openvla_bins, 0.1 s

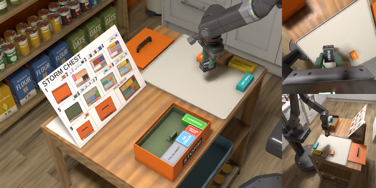R 270 -129 1600, 2 66 75, -44 -67 60, 35. Camera 1215, -4 -70 -71

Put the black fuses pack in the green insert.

121 135 120 131 136 138 67
